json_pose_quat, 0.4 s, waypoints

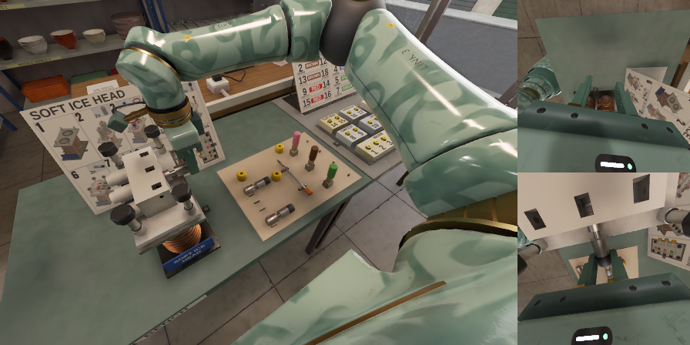R 484 -80 191, 0 0 -100, 100 0 0, 24. L 538 274 271, -1 -1 -100, 96 -27 -1, 41. Base. Camera 149 -44 518, 54 -35 -76, -54 -84 0
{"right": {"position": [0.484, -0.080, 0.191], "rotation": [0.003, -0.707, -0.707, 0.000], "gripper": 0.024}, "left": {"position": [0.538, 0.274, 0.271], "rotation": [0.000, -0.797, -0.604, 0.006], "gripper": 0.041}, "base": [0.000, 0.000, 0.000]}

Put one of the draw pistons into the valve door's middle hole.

{"right": {"position": [0.484, -0.064, 0.192], "rotation": [0.006, -0.705, -0.709, -0.004], "gripper": 0.000}, "left": {"position": [0.538, 0.276, 0.271], "rotation": [-0.001, -0.797, -0.604, 0.006]}, "base": [0.000, 0.000, -0.001]}
